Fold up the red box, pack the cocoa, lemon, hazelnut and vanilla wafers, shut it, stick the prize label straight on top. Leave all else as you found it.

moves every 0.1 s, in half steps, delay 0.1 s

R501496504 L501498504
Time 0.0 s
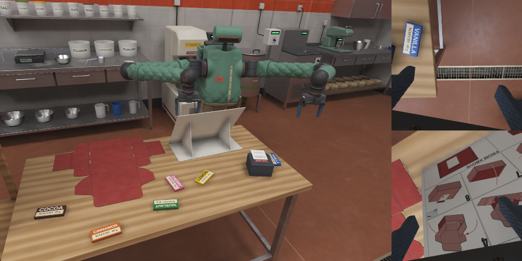C529 R495657574500600500598500517110e397621652 L660646563500600500599500517110e719608675

R501494504 L503494503
R501488502e509494489 L503488501e489498487
R503480501e511484488 L501480502e489488487
R503470503e511476488 L501472504e491480486
R501462504e509470489 L501464504e492472488
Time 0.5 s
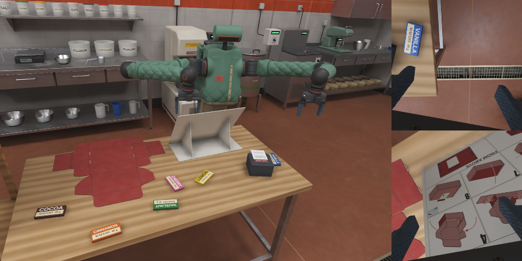C529 R495654574500600500598500517110e397618652 L660643563500600500599500517110e719605675

R501454504e509460489 L501456504e489464487
R501450504e511460488 L501450504e489462487
R501442502e513458488 L503442501e487460485
R503450501e511460488 L503450501e489464485
R503456503e511462488 L501458504e489466487
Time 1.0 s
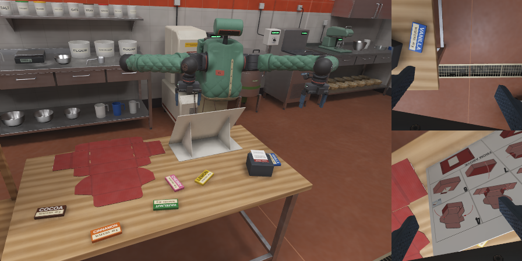C529 R495642574500600500598500517110e397608652 L660630563500600500599500517110e719595675

R501458502e511464488 L501460504e489468487
R501460502e511466488 L501460504e489470487
R501466504e509470489 L503466503e491474486
R503456503e511464488 L503458501e489466487
R503456501e511462488 L501458502e489466487
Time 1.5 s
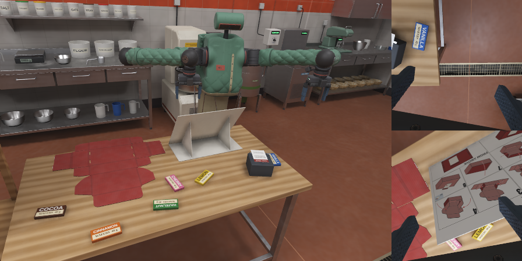C529 R495631574500600500599500517110e397596653 L661620563500600500599500517110e719583675

R501460504e511466488 L501460504e489468487
R501460504e511468488 L503462503e489470487
R501462504e511468488 L501464504e489472485
R503460501e510466486 L501462504e489472485
R503460501e510464486 L501460504e489470485
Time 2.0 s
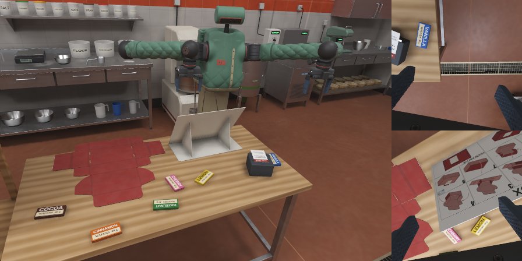C529 R495621574500600500599500517110e397586653 L660610563500600500599500517110e719573675

R503458503e511464488 L503458503e489466485
R501458504e511464488 L503460503e489468485
R501458504e511464488 L501458504e489468485
R501460504e510466486 L501460504e489468485
R501454504e510462486 L501456502e489464485
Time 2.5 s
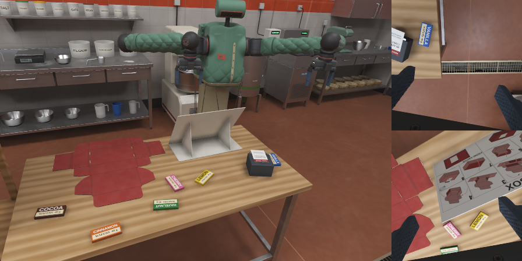C529 R495611574500600500599500517110e397575653 L660599563500600500599500517110e719563675

R501452504e510456486 L503454501e489460485
R503452503e512456486 L501452504e489460485
R503452503e512458486 L502454506e489462485
R503450503e512456486 L501452504e489460485
R501450504e512456486 L503452503e487460485
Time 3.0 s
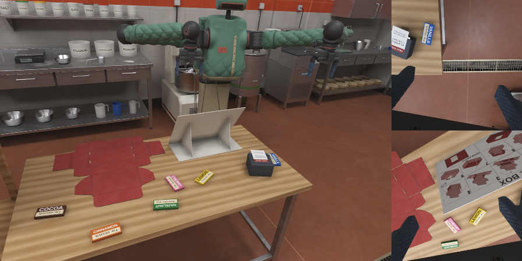C529 R495598574500600500599500517110e397563653 L660587563500600500599500517110e719550675

R501454502e512460486 L503454501e487464485
R501460504e512466486 L501460504e488470483
R503460503e512462486 L501460504e489466485
R503466503e510464486 L501466504e489468485
R501474504e510474486 L503474503e489478485
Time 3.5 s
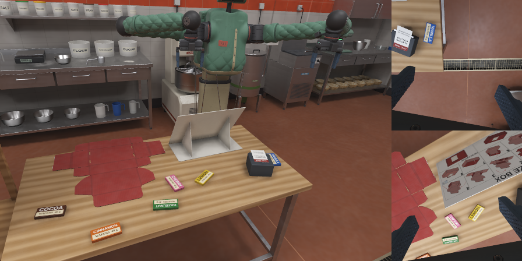C529 R495588574500600500599500517110e397552653 L660577563500600500599500517110e719539675

R501482504e512486486 L503484503e489490485
L501492504
R503494501
hold
hold
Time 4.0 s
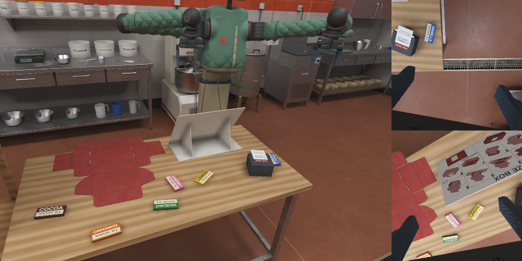C529 R495586573500600500598500517110e397550653 L660575563500600500599500517110e719537675

hold
R526496509501508491500 L477500501498492513497
R555500514505520477500 L446504496497480528490
R586500519512532465500 L416506493500468546500
R607496520518540457500e522518472 L393500492504456560494e491552480
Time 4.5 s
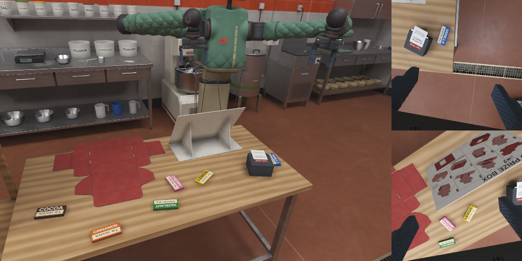C529 R505587576515599503599485503110e398552651 L649576562481598498593519530100e720542674

R617490524525546454500e524518471 L386490490509448567500e491554478
R613480525530550455500e523522474 L391476489515446567493e492554482
R608472522534550455500e523526474 L401464487521446567500
R605462521538552456500e525522473 L408452483526444569494
R599456514543554459500 L421446477533442569500
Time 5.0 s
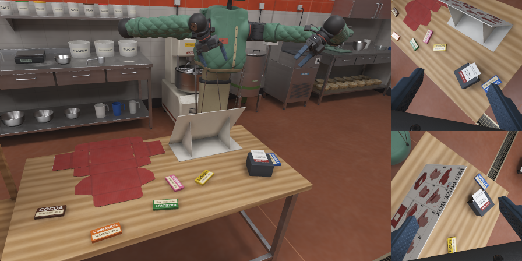C529 R535582581557581513575455452110e401557647 L621570557431571489543553574081e720555673

R592454511549554461500 L436444472538442567493
R585452502553552462500 L453442465544444566500
R578448496555552461500e522518478 L468442458549444568494
R572448489560552464500e522514478 L482444451554442571500
R562448484562550465500e521512481 L496452449555444568493e493520492
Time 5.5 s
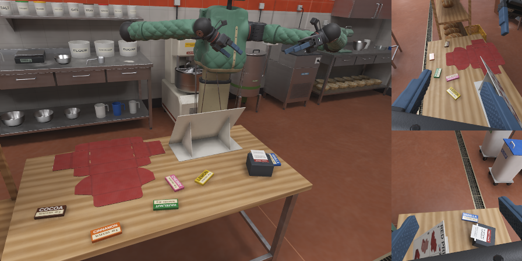C529 R557570580586551510526474407110e404560644 L609556546411530467471517594068e721563673

R555448476565550467500e521510481 L510460446560446569500e493508492
R545452471567548468500 L524474444562448568494
R538456463569548467500 L538484442562448568500
R530466457569548467500e520488483 L547500443564448568493e493496490
R524470450573548466500e520476483 L556516446566446569500e493432498
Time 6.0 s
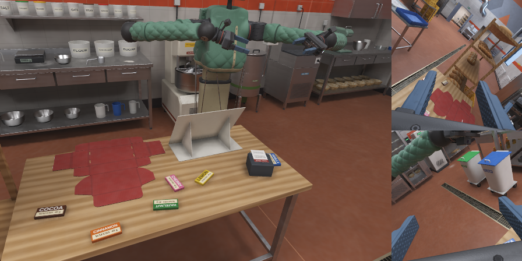C529 R568559570597521490483537409110e407558642 L616551530425506434445440558048e723559676

R515478447572544469500 L562532451567446571494
R508486445574546468500 L575546457571442572500
R499496444572546469500 L571566471568446567494e467396489
R492504442574548468500 L572578483567444565500e457400484
R487514441572546469500 L570592494566444563493e447404477
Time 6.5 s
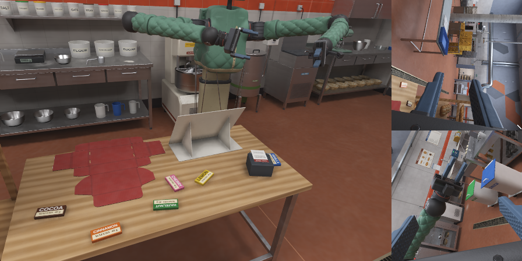C529 R570557554591509459475590466110e410541641 L633567520459518411489402485036e719530678

R482524445569546467500 L568598508565442559500e439406473
R475534449566548470500 L560604523564442555494e430408470
R470538457560546472500 L550602537560446548500e420410467
R468538466555542474500 L538594547555448541500
R468542472551540475500 L532586553551450536493
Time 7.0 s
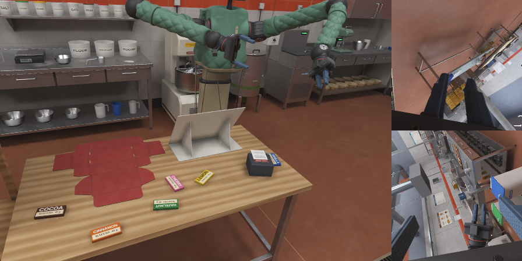C529 R563567540571519432503596529110e416526640 L649594526488555417553433448023e706506675

R471538480544538480500 L524574555546456532500e443466468
R470540486538536481500 L516568558542460526500e495526478
R473542488540536481500 L517576566544458526494e532572483
R465554490546544479500 L518582589553448527500e558608492
R452566494553556475500 L516588615562438529497e573640498
